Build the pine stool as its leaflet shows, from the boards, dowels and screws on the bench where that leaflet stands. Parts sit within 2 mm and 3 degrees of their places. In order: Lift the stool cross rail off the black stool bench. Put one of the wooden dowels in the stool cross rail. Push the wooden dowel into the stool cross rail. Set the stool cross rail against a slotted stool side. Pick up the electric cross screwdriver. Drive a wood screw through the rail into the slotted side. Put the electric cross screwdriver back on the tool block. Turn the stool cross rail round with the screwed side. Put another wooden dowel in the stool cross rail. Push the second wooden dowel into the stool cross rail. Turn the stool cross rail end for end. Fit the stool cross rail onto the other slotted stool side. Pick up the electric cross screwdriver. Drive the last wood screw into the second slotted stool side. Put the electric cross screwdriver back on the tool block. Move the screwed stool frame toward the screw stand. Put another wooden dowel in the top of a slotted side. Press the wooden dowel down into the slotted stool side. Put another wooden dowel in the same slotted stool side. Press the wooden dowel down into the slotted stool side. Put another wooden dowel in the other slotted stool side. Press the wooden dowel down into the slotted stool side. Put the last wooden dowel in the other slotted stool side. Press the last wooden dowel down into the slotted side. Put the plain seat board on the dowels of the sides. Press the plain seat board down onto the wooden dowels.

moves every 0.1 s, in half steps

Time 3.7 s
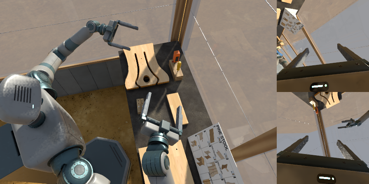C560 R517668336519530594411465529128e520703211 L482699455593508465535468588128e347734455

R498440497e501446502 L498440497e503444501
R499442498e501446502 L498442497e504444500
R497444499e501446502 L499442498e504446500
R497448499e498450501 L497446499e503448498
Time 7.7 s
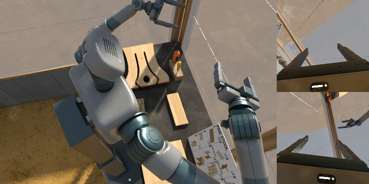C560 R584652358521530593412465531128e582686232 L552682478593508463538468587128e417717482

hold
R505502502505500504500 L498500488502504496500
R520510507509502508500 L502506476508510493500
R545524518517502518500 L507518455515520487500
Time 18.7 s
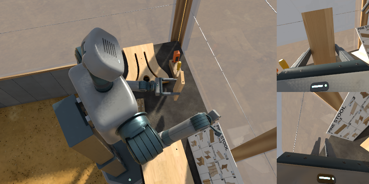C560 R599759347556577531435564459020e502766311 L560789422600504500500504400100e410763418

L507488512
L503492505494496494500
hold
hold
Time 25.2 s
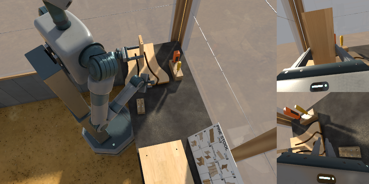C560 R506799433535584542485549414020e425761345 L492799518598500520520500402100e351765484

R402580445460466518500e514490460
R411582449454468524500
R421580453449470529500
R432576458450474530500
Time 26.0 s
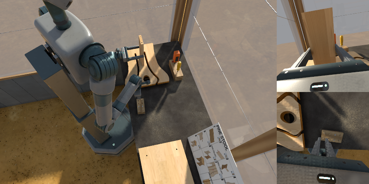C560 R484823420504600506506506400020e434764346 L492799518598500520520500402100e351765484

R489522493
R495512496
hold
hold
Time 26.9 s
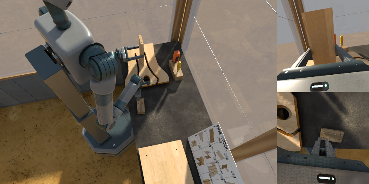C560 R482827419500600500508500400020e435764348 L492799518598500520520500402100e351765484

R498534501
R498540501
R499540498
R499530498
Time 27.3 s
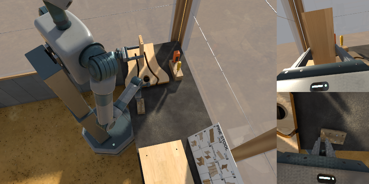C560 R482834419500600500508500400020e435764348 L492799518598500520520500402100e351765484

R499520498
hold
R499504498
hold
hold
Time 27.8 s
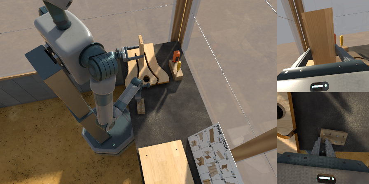C560 R482836419500600500508500400020e435764348 L492799518598500520520500402100e351765484

R500500500500500500480
hold
hold
hold
Re509500495
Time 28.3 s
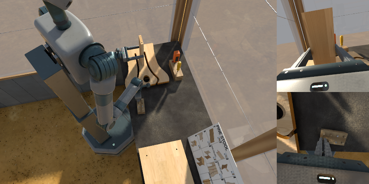C560 R482836419500600500508500400006e435764349 L492799518598500520520500402100e351765484

Re536498478
Re566496463
Re590492452
Re601490452
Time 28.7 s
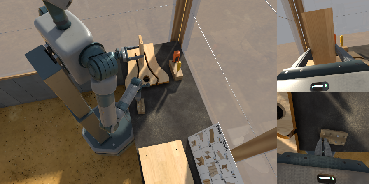C560 R482836419500600500508500400006e443764344 L492799518598500519519500402100e351765484

Re607486458
Re610484463
Re611480469
Re611478476
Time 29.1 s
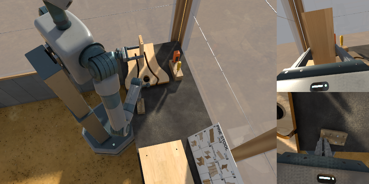C560 R482836420501600500508500400006e460762338 L492799518598500519519500402100e351765484

Re609474482
Re608472487
Re605470496
Re604468501
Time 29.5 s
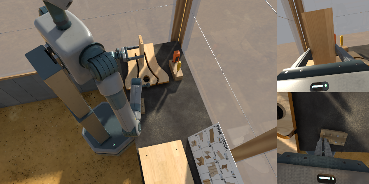C560 R482836419501600500508500400006e477758335 L492799518598500519519500402100e351765484

Re601466507
Re598466511
Re595464518
Re591464522
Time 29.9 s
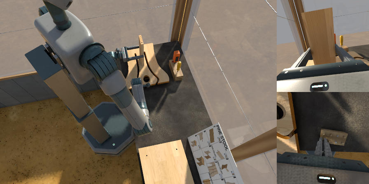C560 R482836419500600501508501400006e493752337 L492799518598500519519500402100e351765484

Re586464527
Re584462531
Re580462535
Re577462539
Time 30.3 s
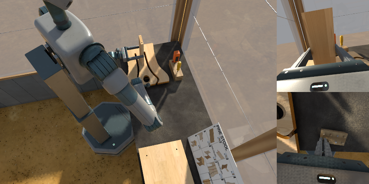C560 R482836419500600501508501400006e507746341 L492799518598500519519500402100e351765484

Re574462541
Re569462546
Re566460548
Re563460551
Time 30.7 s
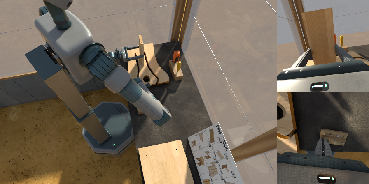C560 R482836419500600501508501400006e518740348 L492799518598500520520500402100e351765484

R499498498e557462553
R498492497e542470538
R499484498
R500468504502498499500
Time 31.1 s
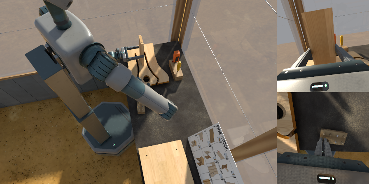C560 R482836419500600501508501400006e526735354 L492799518598500519519500402100e351765484

R503454514507496496500
R505436534515494489500
R511424556525490484500
R513414580535486476500e507494505
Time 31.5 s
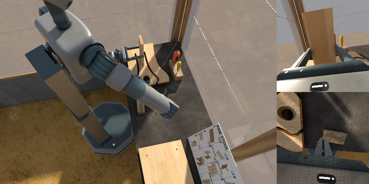C560 R482828422503600505511505401006e527733354 L492799518598500519519500402100e351765484

R516410597543482471500e505496509
R515404608551480469500e503500510
R516402613553478468500e500502509
R516398613551478469500e501502513
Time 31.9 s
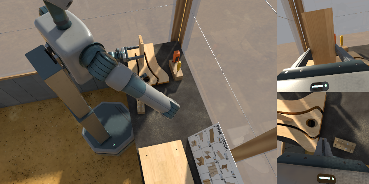C560 R485814438516594529523525406006e528733355 L492799518598500519519500402100e351765484

R516398613546478472500e504500523
R514398609536480475500e510498538
R511400609528480480500e518492556
R509402605516480484500e526484575
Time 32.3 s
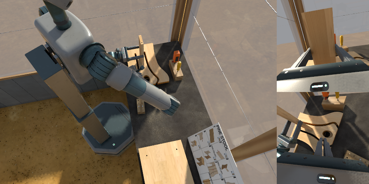C560 R488796458525580554540543419006e530732361 L492799518598500520520500402100e351765484

R510404603507480487500e532472590
R510406600500480491500e535460607
R509408598492480493500e539450618
R507410595480480497500e541434633
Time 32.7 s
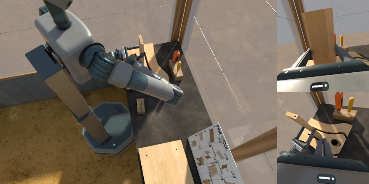C560 R490783472524577559550542424006e535727376 L492799518598500519519500402100e351765484

R505412594469480502500e540418648
R506414591457480506500e535398659
R504416588449480511500e523386664
R503416586443480514500
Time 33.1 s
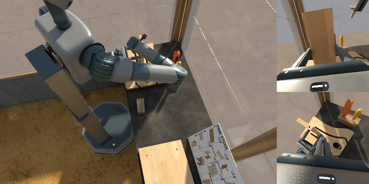C560 R492768490517588544559527424006e541713401 L492799518598500519519500402100e351765484

R502416584442478515500
R501422582443478516500
R500432578447480516500
R497452564457484513500
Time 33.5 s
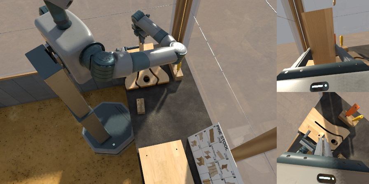C560 R493756503505599515567507426006e539696425 L492799518598500519519500402100e351765484

R497470548469488511500
R500488528482494505500
R502500512
hold
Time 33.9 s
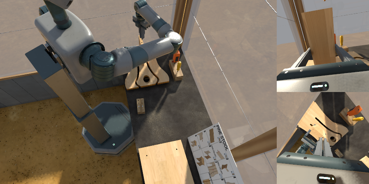C560 R493753510500600501570500429006e534691435 L492799518598500519519500402100e351765484

hold
R499500498500500500500
hold
hold
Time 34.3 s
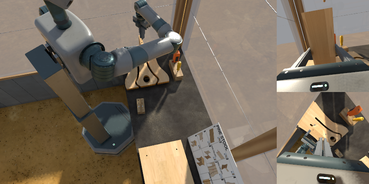C560 R493753510500600501570500429006e534691436 L492799518598500519519500402100e351765484

R498504497
R497508495
R495518491
R494524490498500501500
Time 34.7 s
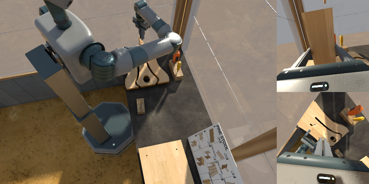C560 R492755510500600500570500429006e533692436 L492799518598500519519500402100e351765484

R495530491
R496530493
R497530495
R498528497
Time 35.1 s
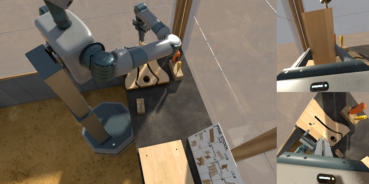C560 R492760509500600499570500429006e533695435 L492799518598500519519500402100e351765484

R499522498
R499518498
hold
hold
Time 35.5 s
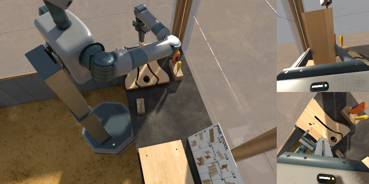C560 R491761509500600500570500429006e532696435 L492799518598500520520500402100e351765484

hold
R499506498
R499502498500500500513
R499500498
hold
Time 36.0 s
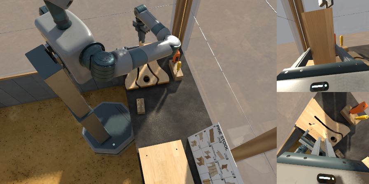C560 R492762509500600499570500429019e532696435 L492799518598500520520500402100e351765484

hold
R499494498
R501488497
R499478498
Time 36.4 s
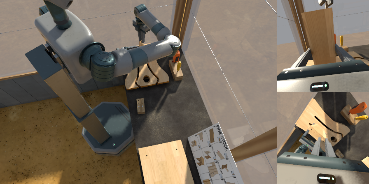C560 R491761509500600500570500429019e532696435 L492799518598500520520500402100e351765484

R491474505
R486476512
R483492514
R486508512
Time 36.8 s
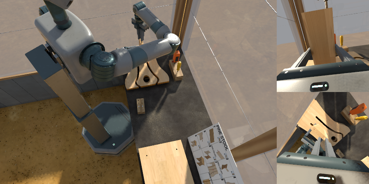C560 R490758511500600500570500429019e531694437 L492799518598500520520500402100e351765484

R491524505
R496532500e494512501
R499538498
R499548498
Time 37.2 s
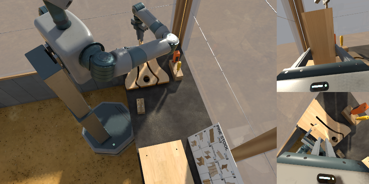C560 R489760511501600500570499429019e530695438 L492799518598499520520500402100e351765484

R500550500
R499550498
R499546498
R499544498
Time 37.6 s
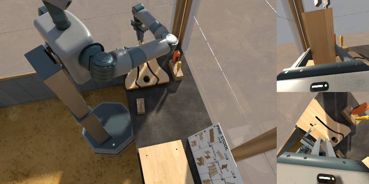C560 R489762511501600499570498429020e529696438 L492799518598500520520500402100e352765484

hold
hold
R499532498
R499520498
R499498498
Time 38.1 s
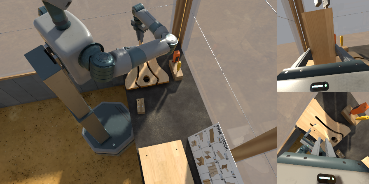C560 R489762511502600498570498429020e529696439 L492799518598500520520500402100e352765484

R499472498
R500444496504502502500 L499500498
R504426491504504502500 L499494498
R512440477506512506500 L498484497497500499500
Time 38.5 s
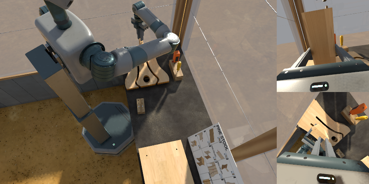C560 R489758511500600499570499428019e531693438 L492799518598500520520500402100e351765483

R523474464508522514500 L499472498493500499500
R535516448510532522500e549532408 L501460497484500495500
R543546434513540527500 L501458497473500492500
R550566426515544531500 L502462495459500489500
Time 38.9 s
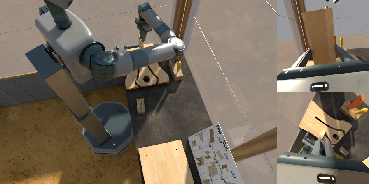C560 R493754506493600504560508421019e538696426 L492795518598500520520494402100e349764484

R552576425516548532500 L500470496449500487500
R553580424516548532500 L498480497441500485500
R554582426516548532540 L497488499438500484500
R555580427518548531540 L498494501437500485500
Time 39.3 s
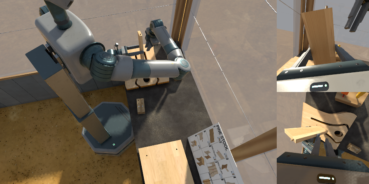C560 R503768493476595518531525408034e543709400 L492791517598500520518461410100e347764486

R557580426518550531532 L500496500437502485500
R557580426518550531500 L499496498436502488500
R557580426518550531500 L499498498436500488500
R558578428518548531500e475532358 L497498499436500488500
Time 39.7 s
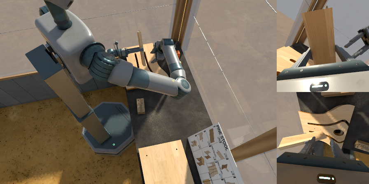C560 R512781482467588535500537407066e542718373 L493791517598500520514430430100e347763489

R558576428517548530500 L497498499437500485500
R557570434516544528500 L498498501437500485500
R549564440512540525500 L499498498435500486500
R539548455511532519500 L498498501435500486500
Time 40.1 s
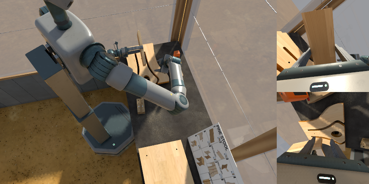C560 R521793471464578551471542414066e537722354 L493791517598500520508409460100e347762492

R528534468507522512500 L498498501435500486500
R515518482504512507500 L497498499437500485500
R507508492502506503500 L497498499437500485500
L497498499435502486500
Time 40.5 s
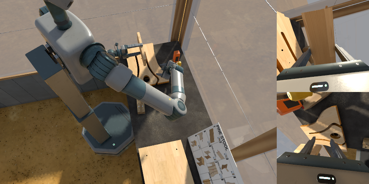C560 R525798467465574557460543419066e534723348 L493791517598500520501400495100e347761496

L498498501436502488500
L498498501436502488500
L497498499437500485500
L497498499437500485500
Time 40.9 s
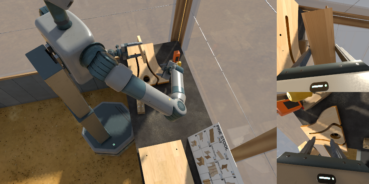C560 R525798467465574557460543419066e534723348 L493791517598500519494405532100e347760500

L497498499437500485500
L497498499436500488500
L497498499436500488500
L497496499435500486500
